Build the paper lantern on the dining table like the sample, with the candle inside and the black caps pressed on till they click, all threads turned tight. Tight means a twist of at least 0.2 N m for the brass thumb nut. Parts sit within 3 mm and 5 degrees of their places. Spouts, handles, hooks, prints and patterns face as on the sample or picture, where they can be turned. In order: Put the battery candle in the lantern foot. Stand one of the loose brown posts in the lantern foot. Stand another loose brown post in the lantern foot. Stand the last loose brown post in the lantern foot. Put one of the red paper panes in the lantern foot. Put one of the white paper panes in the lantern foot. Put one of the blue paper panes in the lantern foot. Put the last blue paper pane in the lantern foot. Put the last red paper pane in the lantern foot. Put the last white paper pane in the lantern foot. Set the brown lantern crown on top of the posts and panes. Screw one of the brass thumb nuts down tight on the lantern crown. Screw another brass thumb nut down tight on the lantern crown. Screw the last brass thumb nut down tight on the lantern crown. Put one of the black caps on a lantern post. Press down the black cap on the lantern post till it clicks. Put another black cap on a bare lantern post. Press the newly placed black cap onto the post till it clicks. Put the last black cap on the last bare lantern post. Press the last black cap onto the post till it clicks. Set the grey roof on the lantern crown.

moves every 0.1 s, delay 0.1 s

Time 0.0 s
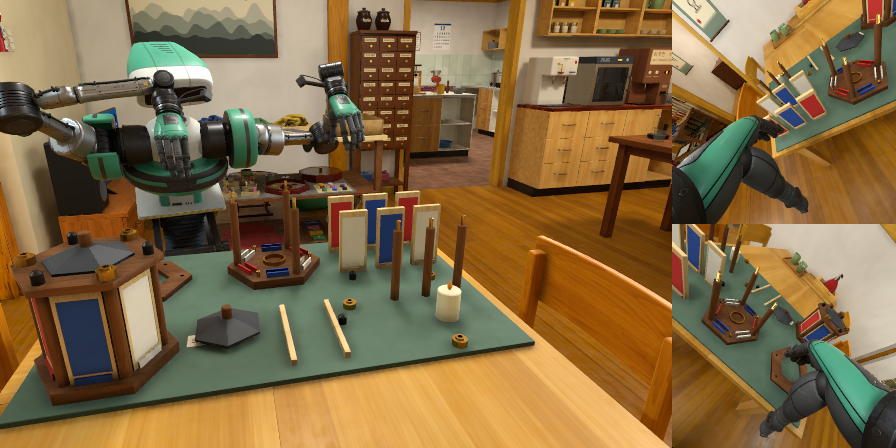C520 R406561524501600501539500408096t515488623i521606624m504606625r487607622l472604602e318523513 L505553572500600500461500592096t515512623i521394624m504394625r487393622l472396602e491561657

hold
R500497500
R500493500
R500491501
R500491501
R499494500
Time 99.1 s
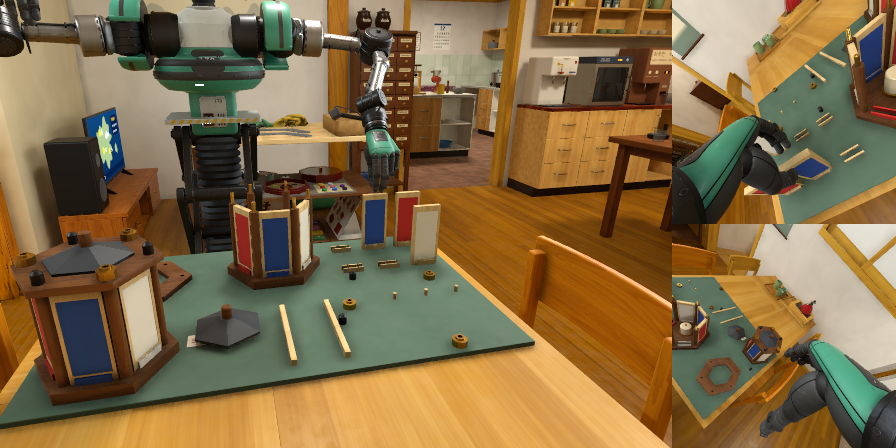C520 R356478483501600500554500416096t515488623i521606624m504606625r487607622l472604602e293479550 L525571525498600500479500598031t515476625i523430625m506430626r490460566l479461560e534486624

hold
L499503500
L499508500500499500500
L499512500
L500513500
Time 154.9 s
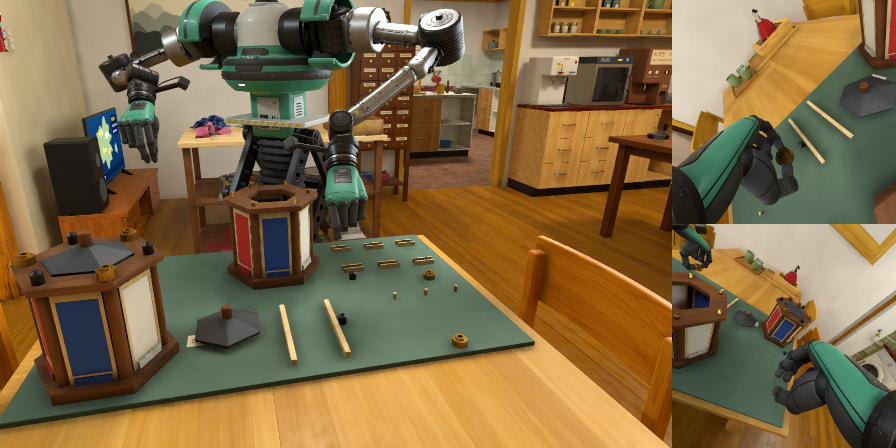C520 R395552513510599488515487402011t515534623i523560624m506561624r490540566l479539559e336505611 L500578454500600501500499600011t519472607i518436608m506455563r490457556l478458551e562485519

R553503495494489497500 L478483513501519500500
R552503496493489497500r500501500 L477486514501519501500
R552503496493489497500 L476488514500519501500
R553503496493489498500 L477489514500519500500
R553503495492489498500 L477490514500518500500
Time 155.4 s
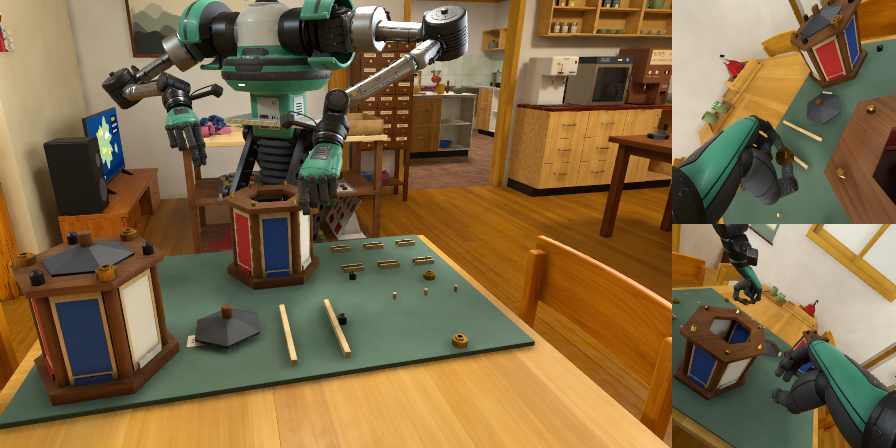C520 R423553510519596480534474410016t515531625i524562625m506562625r490540566l479539560e344517599 L488568461500600501534499594011t519472607i518436608m506455563r490457556l478458551e564483522

R553503496492489498500 L477490513500518501500
R552503496493490498500e525517477 L477490514500519501500
R553503495493490499500e527516476 L477490514500519500500
R553503495492491499500e530516477 L477490514500519500500
R552504496493491499500 L478490513501519500500
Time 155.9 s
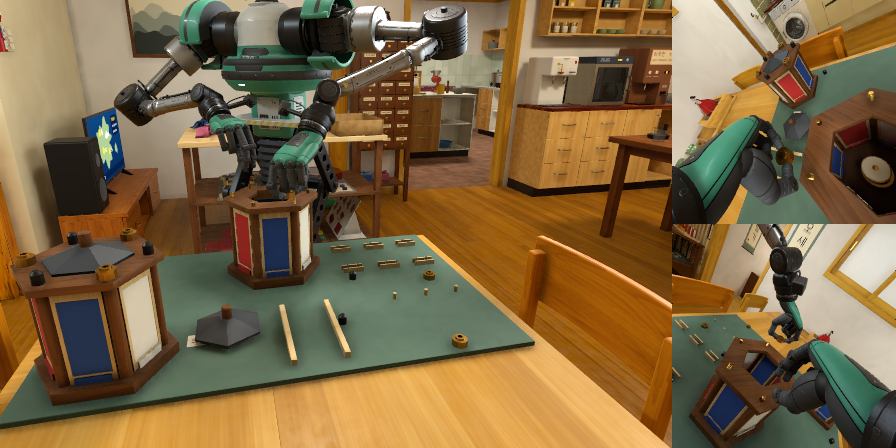C520 R452555507526592472550462422016t515531625i524562625m506562625r490540566l479539560e357527586 L476563469500600500564500577011t519472607i518436608m506455563r490457556l478458551e563482521

R547506495494492499500 L478490513500519500500
R542509495495494499500 L477490513500519500500t497492496
R531513495496495499500 L476490514500519500500
R520514495497497499500 L476489514500518500500e490498487
R511514495498498499500 L475490515500518500500e488497486
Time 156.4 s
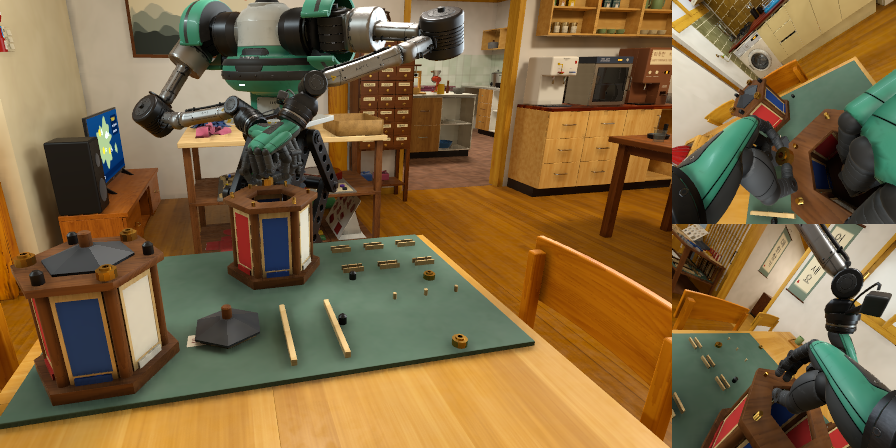C520 R476559504531589466559454434016t515531625i524562625m506562625r490540566l479539560e373534577 L464558476500600500586500550011t517472607i517436609m506455563r490457556l478458551e560483517

R505512497 L474491515500519500500
R501509498 L473494516501519500500
R500508499 L473497516501518501500
R499508499 L475504515500517501500
R499509500 L479512513500515500500
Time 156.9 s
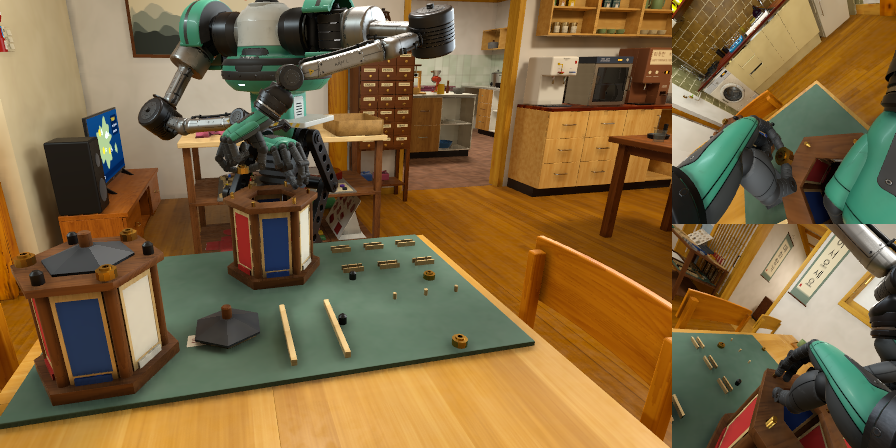C520 R479564503533588465560452436014t515533624i524562625m506562625r490540566l479539560e376536577 L450554484500600500598500519011t517472607i517436609m506455563r490457556l478458551e553483509

R500509500 L485518509500513500500
Rt500494501 L492520504500511500500t500493497
Rt500492502 L498518501500507500500
Rt500489502 L500513500500503501500
R500506499t500488503 L501507499
